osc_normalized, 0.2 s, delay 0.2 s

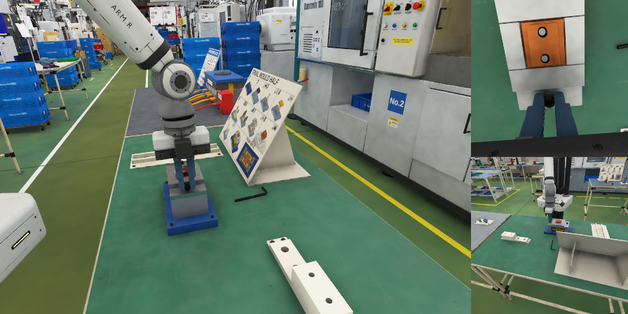R 465 246 97, 1 -1 -100, 96 29 1, 12. Base. Camera 598 -315 405, -4 91 -40, 100 2 -4

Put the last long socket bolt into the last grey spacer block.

[0.008, 0.002, 0.000, 0.000, 0.000, 0.000, 0.59, 0.000, 0.000, 0.000]
